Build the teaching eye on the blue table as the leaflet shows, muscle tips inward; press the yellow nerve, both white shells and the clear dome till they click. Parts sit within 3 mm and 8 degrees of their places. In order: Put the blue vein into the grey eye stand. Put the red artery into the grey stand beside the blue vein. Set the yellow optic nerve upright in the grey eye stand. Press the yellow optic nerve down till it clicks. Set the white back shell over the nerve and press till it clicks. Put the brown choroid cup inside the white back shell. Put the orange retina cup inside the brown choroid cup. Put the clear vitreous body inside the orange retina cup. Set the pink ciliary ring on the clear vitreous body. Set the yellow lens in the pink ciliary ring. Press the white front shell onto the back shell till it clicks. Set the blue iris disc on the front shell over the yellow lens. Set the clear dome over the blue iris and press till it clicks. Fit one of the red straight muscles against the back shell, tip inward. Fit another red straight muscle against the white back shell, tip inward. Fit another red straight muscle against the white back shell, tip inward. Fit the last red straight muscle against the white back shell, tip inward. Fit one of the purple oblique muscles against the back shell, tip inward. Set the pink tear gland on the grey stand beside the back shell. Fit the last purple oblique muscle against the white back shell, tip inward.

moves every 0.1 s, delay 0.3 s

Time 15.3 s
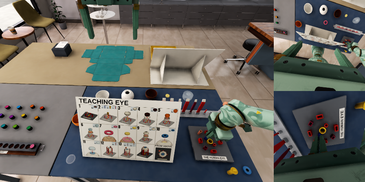C548 R588653309497600502493502400004e629562259 L487542334501600500600499498110e428496292

R501500499500500500522
hold
hold
hold
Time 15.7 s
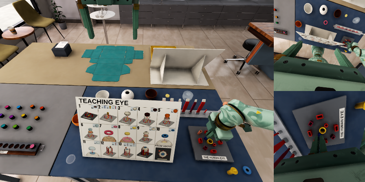C548 R588653309497600502493502400004e629562259 L487542334501600500600499498110e428496292

R500495501
R500487502
R502482509499501500500
R507483522499503500500
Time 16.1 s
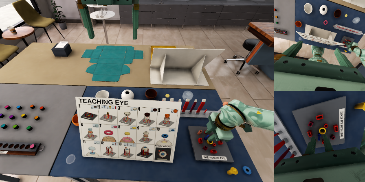C548 R588653309497600502493502400026e629562259 L487542334501600500600499498110e428496292

R511485534499506499500
R513488541499509498500
R514489545499510498500
R515491546500511499500
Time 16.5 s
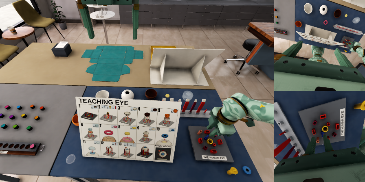C548 R590647314497600501491501400026e629560261 L487542334501600500600499498110e428496292

R514494545500510499500
R514497542500508498500
R511501534501505498500
R506507519
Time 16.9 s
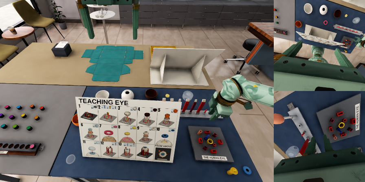C548 R596643332498600500477499403026e623560271 L487542334501600500600499498110e428496292

R503509507
R502507501
R500504500
hold
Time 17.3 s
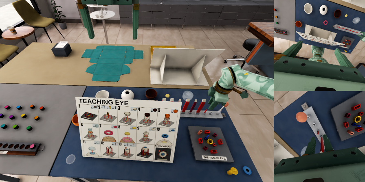C548 R600644346500600500469499405026e613562280 L487542334501600500600499498110e428496292

R500500500
hold
hold
hold
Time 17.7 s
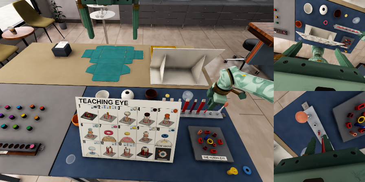C548 R600646347500600500469500405026e612563281 L487542334501600500600499498110e428496292

R500508501
R499516501
R499518500
R500516500500500500500
R501512500
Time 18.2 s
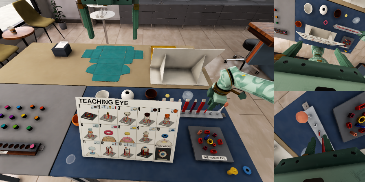C548 R600648347500600500469500405026e610565282 L487542334501600500600499498110e428496292

R500509500
R500505500
R500503500
hold
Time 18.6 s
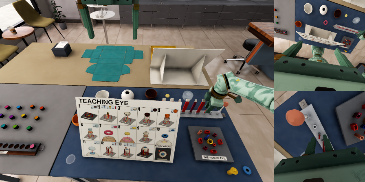C548 R600655347500600500469500405026e607569283 L487542334501600500600499498110e428496292

hold
hold
R500499499500500500474
hold
